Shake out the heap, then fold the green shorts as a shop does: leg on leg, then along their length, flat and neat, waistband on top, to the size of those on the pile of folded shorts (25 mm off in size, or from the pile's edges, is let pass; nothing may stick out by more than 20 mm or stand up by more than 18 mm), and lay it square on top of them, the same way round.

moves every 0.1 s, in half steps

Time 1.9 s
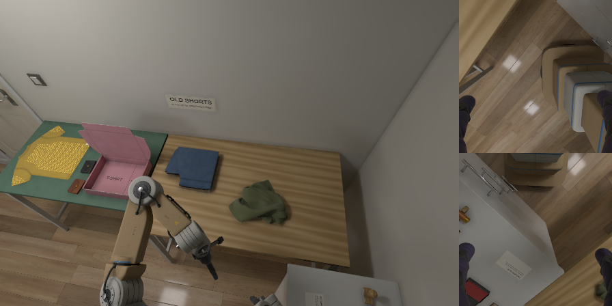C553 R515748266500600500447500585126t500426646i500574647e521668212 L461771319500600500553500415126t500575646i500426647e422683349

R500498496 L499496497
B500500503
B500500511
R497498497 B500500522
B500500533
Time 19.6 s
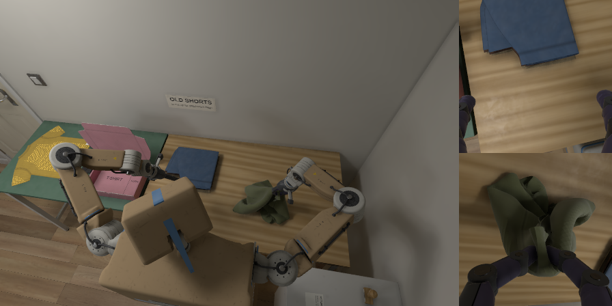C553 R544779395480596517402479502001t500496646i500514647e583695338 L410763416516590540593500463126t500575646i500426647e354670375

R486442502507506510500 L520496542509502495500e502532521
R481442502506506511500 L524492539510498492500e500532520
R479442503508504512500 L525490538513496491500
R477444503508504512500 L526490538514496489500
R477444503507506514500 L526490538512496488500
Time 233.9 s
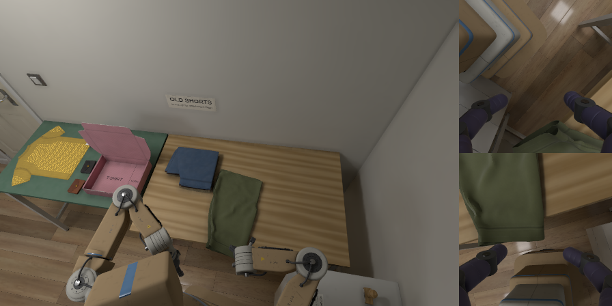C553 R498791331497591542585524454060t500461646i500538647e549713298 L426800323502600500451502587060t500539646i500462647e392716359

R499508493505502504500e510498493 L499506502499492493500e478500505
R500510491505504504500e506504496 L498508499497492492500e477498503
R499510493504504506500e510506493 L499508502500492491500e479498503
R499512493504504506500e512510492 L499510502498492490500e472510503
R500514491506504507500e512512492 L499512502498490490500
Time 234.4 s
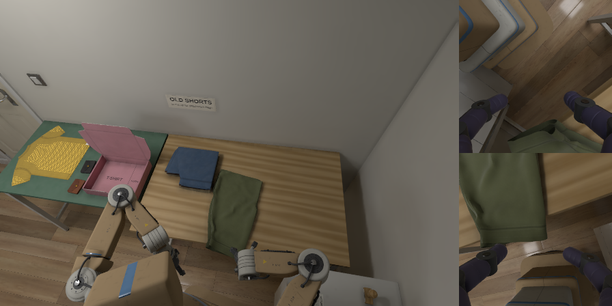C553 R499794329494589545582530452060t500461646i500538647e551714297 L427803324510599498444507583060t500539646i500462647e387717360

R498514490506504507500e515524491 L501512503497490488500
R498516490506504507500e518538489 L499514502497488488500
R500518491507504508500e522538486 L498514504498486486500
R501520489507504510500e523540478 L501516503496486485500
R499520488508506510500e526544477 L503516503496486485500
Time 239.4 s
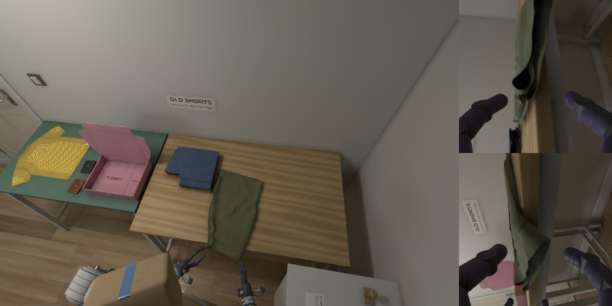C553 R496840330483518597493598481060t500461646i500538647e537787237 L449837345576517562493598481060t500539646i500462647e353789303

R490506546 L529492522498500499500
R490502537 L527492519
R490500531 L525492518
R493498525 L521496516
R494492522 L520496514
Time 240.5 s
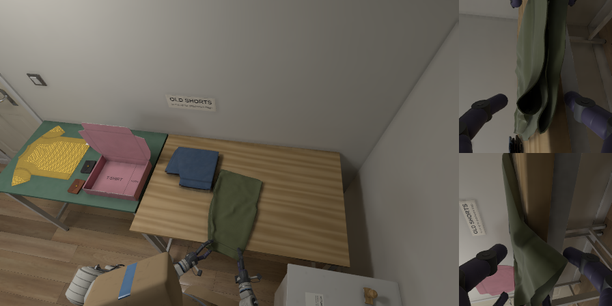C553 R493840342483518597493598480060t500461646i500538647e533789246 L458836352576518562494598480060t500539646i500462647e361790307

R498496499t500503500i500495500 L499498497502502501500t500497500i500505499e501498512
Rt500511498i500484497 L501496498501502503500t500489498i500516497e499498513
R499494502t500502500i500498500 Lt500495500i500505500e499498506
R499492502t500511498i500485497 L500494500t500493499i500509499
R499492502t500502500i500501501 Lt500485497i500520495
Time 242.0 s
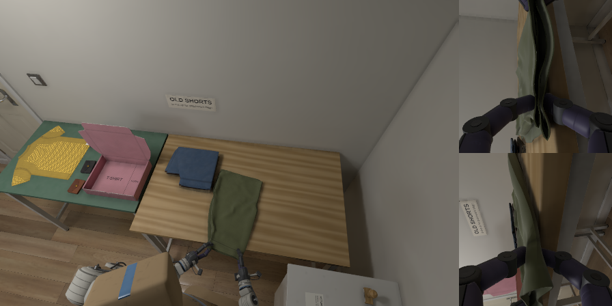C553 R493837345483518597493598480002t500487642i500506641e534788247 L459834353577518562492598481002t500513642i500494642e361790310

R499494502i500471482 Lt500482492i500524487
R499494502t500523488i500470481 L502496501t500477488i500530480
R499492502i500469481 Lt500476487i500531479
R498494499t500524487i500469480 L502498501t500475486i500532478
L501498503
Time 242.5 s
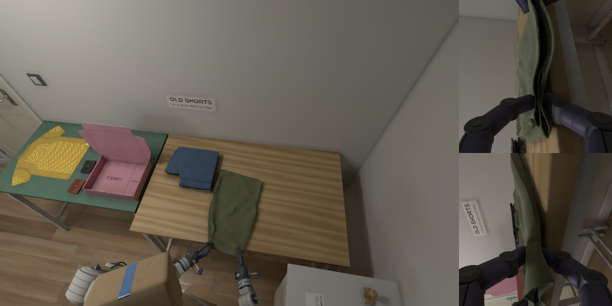C553 R493836345483518597493598480002t500487643i500506642e535788247 L460834354577518562492598481002t500512643i500494642e361790310

Ri500469479
L501496503
hold
hold
L499498497
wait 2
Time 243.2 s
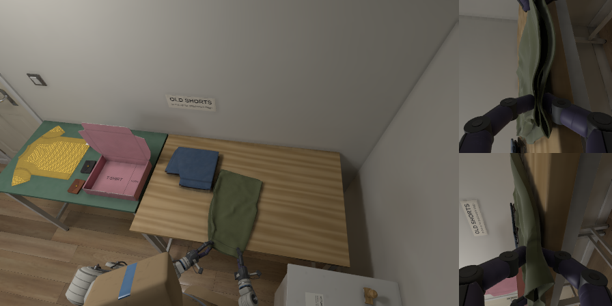C553 R493836345483518597493598480002t500487643i500506642e535788247 L460834354577518562492598481002t500512643i500494642e361790310

hold
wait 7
R502488501495500502500 L499490502495500502500
R501480503489500504500e531486510 L500482504489500504500
R500478504487500505500 L500480504489500504500
R502476505487500505500 L500478504489500504500
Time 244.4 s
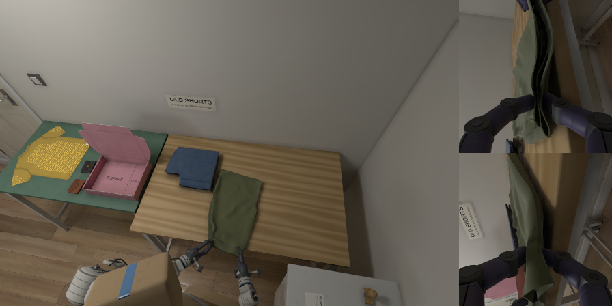C553 R493832346482526595489595472002t500487643i500506642e541785249 L460830355576525560489596473002t500512643i500494642e358788314

R502472505487498505500 L501474507487500505500
R502470505487498505500i500468479 L501470507487500505500
R503468508487500505500 L502468510487502505500
R504464511487500505500 L504464511487502505500
R505458513487500505500t500525487 L505458513486500507500
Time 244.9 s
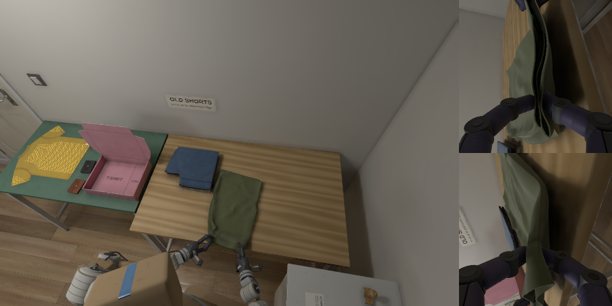C553 R494825349481536591485591461002t500487643i500506642e547781250 L461823358575536556485591462002t500512643i500494642e355785319

R507454514487500505500 L506454516484500506500
R505450518484498506500t500525486 L506450516484500506500i500532478e495472544
R506446520484498506500t500525486i500467478 L507444519484500506500
R507444519484500506500 L508442521484500506500
R509440519484500506500 L510438522484502506500
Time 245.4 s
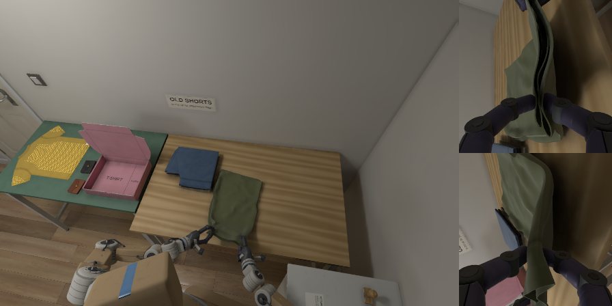C553 R496810354478548585480583448002t500488644i500507643e557771258 L463808364572549550480583448001t500513644i500495642e354776332

R508438521484500506500 L509436519484502506500
R507436523484498506500 L510434522484500506500
R508436521486498507500 L510434522487500505500
R508440521487500505500 L508436521487502505500e533448557
R508438521488500503500 L507438519487502505500e540444558
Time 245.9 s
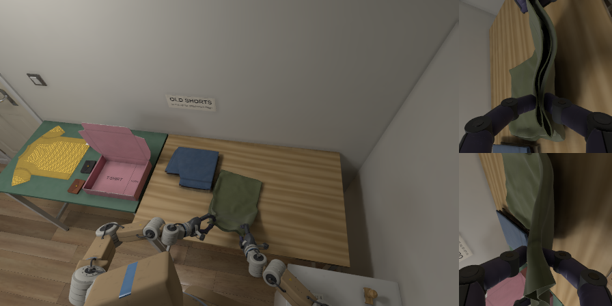C553 R498796360476556579476576439002t500488644i500507643e561761267 L466793370570556544477576440001t500513644i500495642e358767343

R508440521488500503500 L506440520489500506500e542444552
R505442518489500504500 L507442519489500504500
R506442516492500503500 L505442518491500505500
R506442516493498501500 L506440516492500503500
R504444515493498501500 L506442516494500504500
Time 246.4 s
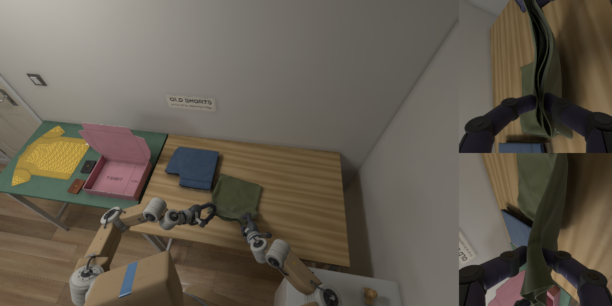C553 R500781365474561575475571434002t500488644i500507643e562748278 L467778375568561540475571434001t500513644i500495642e367753354

R504444515495500502500 L505444513
R503444512496500500500 L503444512497500503500e518442524
R503444512 L506444511e512432523
R505444513497500501500 L506442511497500501500e509432519
R504444511497500501500 L504442511e507436514
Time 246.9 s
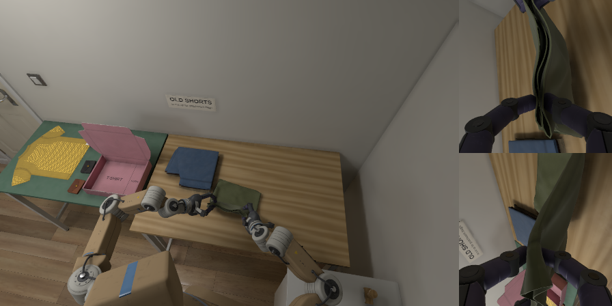C553 R502767369473563573474568432002t500488644i500507643e561737285 L469764379567563538474569433001t500513644i500495642e372737360

R504444511 L505446509497502501500e504438511
R505444509 L505444509e506438507
R503446508 L504444506e505442504
R504446506e495452511 L505444504t500474485e503444503
R504444506e499442506 L504444506e506450501
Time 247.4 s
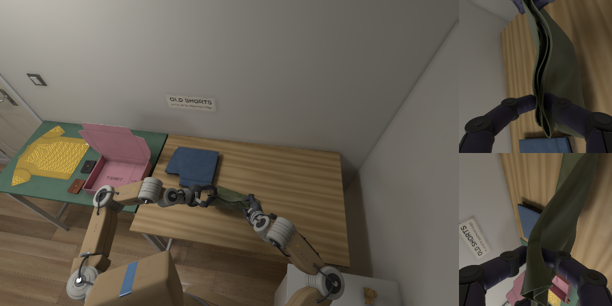C553 R503752372473563573474568432002t500488644i500507643e560726289 L470750382567564537473568432001t500513644i500495642e373720362

R504446506e497448503 L502446505e510452498
R502446505e493454506 L502446505e506452496
R499448506e491454505 L498448504e504456495
R498452505e490458507 L497450503e501464494
R494452504e489460506 L492452503e499464493
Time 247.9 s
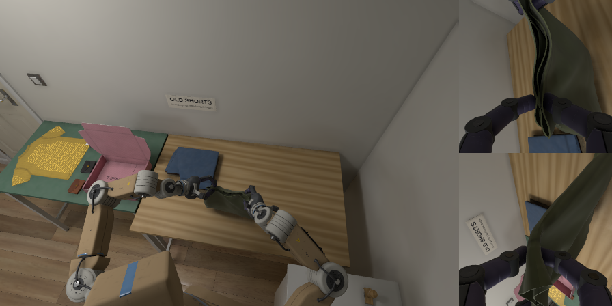C553 R504739375473563573474568431002t500488644i500506643e559713290 L471736384567564537473568432001t500513644i500495642e374708360

R489454504e488458503 L489454504500498500500e495460491
R485458504e483464508 L485458504
R483460503e482472510 L483460503503500499500
R480464504503498499500 L479464503503500499500
R478466505 L477466503e482480492
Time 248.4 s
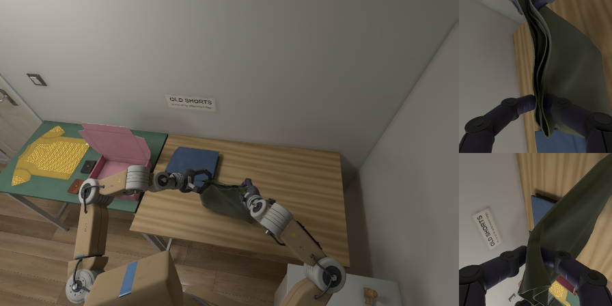C553 R500729377473563573475569432002t500488644i500506643e555703291 L466726386567563538474569433001t500513644i500495642e371700358

R476472504 L474472504501498498500e476476489
R472476503e478476510 L475476502
R472480503503500499500e482474505 L473480501
R475484502e481480507 L473484501502500501500
R475488502e482488510 L475488502
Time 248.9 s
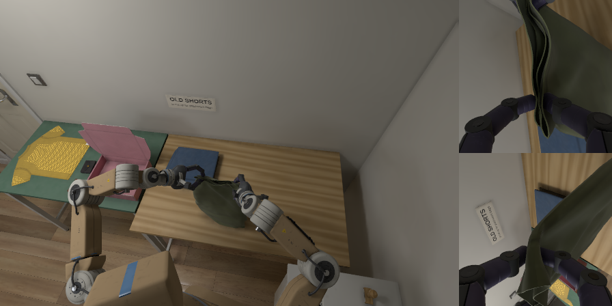C553 R493724378473562574475570432002t500488644i500506643e550697293 L460722387567563540474570433001t500513644i500495642e364696356

R475492502 L475492502
R475494502500498500500 L472494503
R475498502 L473496501
R475498502 L475498502
R476498500 L478498501500498500500
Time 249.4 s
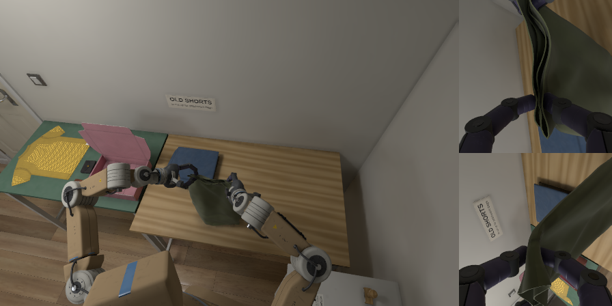C553 R486724380472562573476569432002t500488644i500506643e545696296 L453721389567563540475570433001t500513644i500495642e358697356

R486498498 L486498498
hold
L502496496
hold
hold
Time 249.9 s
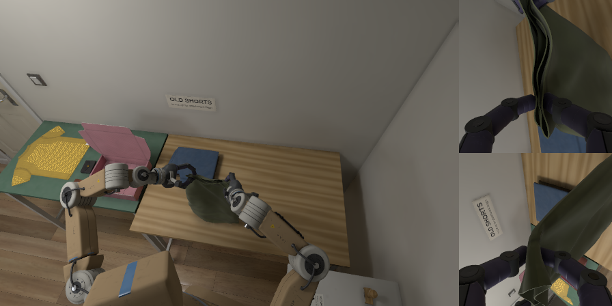C553 R485724380472562573476569432002t500488644i500506643e544695297 L451721389567563540475570433001t500513644i500495642e357698355

hold
hold
R501496494
hold
hold
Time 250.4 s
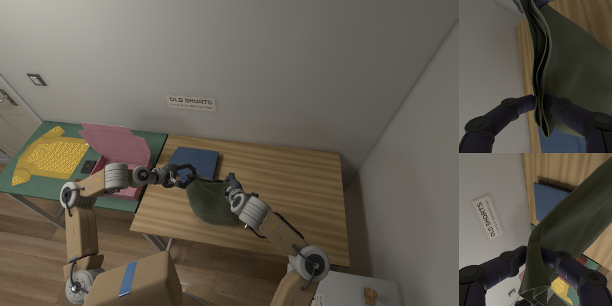C553 R484724380472562573476569432002t500488644i500506643e544695297 L451721389567563540475570433001t500513644i500495642e357697355

hold
hold
hold
hold
hold
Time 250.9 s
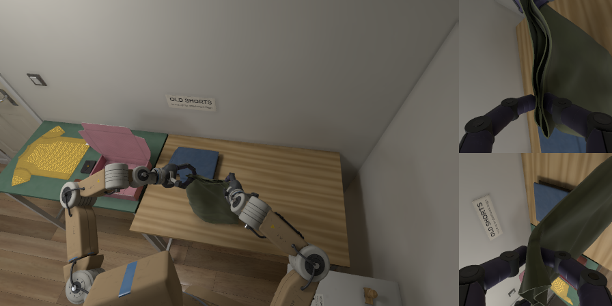C553 R485724380472562573476569432002t500488644i500506643e544695297 L451721389567563540475570433001t500513644i500495642e357697355

hold
hold
hold
hold
hold
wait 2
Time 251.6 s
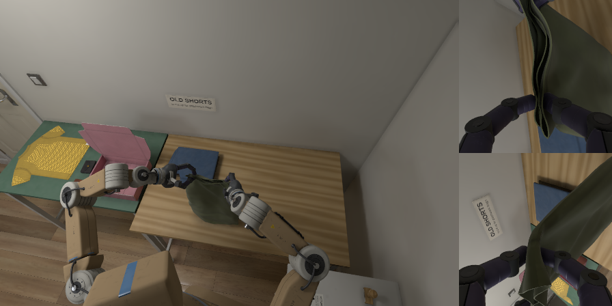C553 R484724380472562573476569432002t500488644i500506643e544695297 L451721389567563540475570433001t500513644i500495642e357697355

hold
hold
hold
B500501501
B505507507
B513519518
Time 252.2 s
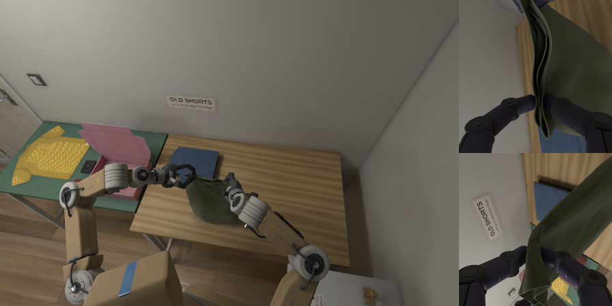C553 R483724380472562573476570432002t500488644i500506643e543695299 L450721389566563541475570433001t500513644i500495642e355697356

B522532529
B527541536
B528544539
B527542538
B523534531
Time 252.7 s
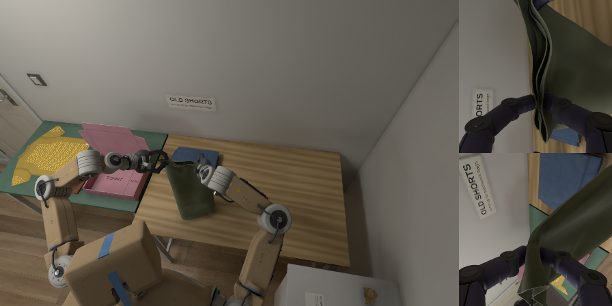C553 R451725406463562569485569429002t500488644i500507643e522695331 L417722410561563549485569430001t500513644i500495642e328698363

R509494489 B515523520
hold
hold
hold
hold
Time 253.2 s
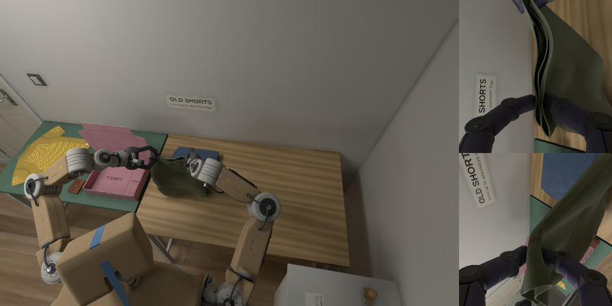C553 R444724410460562568487570429002t500488644i500507643e516695339 L409721413559563551486570430001t500513644i500495642e321697365

hold
hold
hold
hold
hold
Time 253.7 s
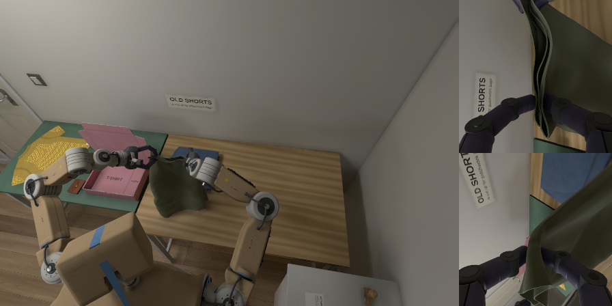C553 R443724411460562568488569429002t500488644i500507643e515695339 L408721414559563551487570430001t500513644i500495642e321697365

hold
hold
hold
L500498496
R502496496501500498500 L500498496501500498500
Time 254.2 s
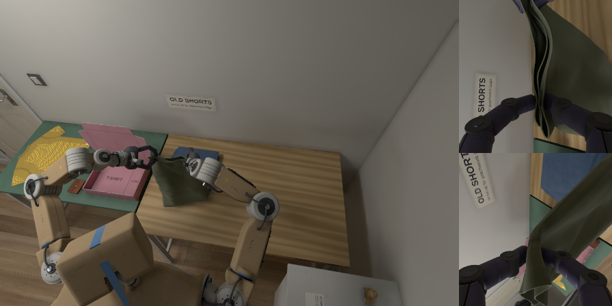C553 R443724411460562568488569429002t500488644i500507643e515695339 L408722414559563551487570430001t500513644i500495642e320698365

R500496496500500496500 L501500498500500496500
L501502498498500495500
R499496497498500495500 L498504499498500495500
R499496497499502493500 L498504499498500495500
L499504497498500495500
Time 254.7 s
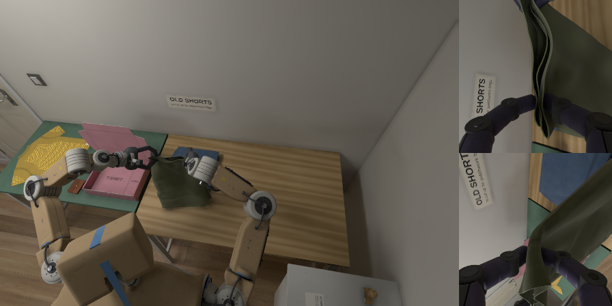C553 R442724411464565567491569428002t500488644i500507643e512693340 L408723414562561550490569429001t500513644i500495642e318700365

R500496496500500496500e493488497 L499504497498502495500
R502496496e494484495 L501500498500502496500
R502496496499500497500e495486496 L502498496
L502498496
R502496496
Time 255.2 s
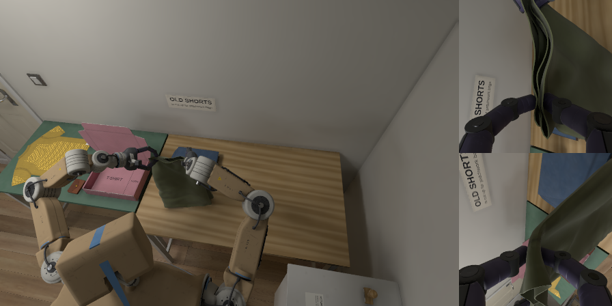C553 R442724411465566567492569428002t500488644i500507643e511690338 L408724414564559549491569428001t500513644i500495642e317702365

hold
hold
hold
hold
L502496495
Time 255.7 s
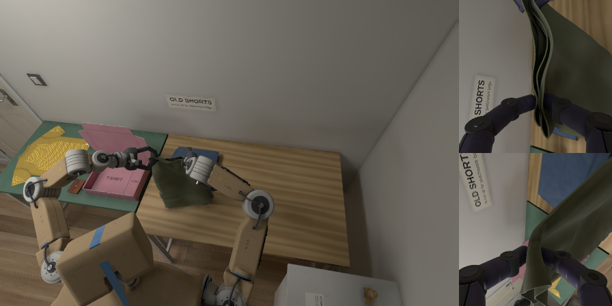C553 R442724411465566567492569428002t500488644i500507643e511690338 L408724415564559549491569428001t500513644i500495642e317702365

hold
L502494495
hold
hold
hold
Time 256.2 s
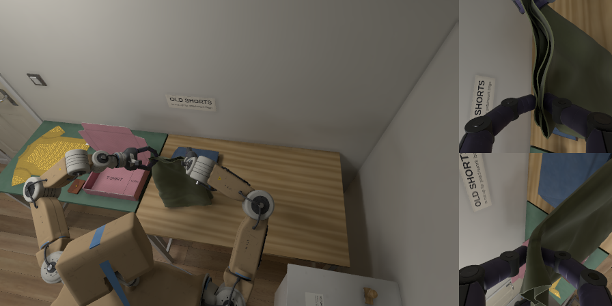C553 R442724411465566567492569428002t500488644i500507643e511690338 L408724414564559549491569428001t500513644i500495642e317702365

hold
hold
hold
hold
hold
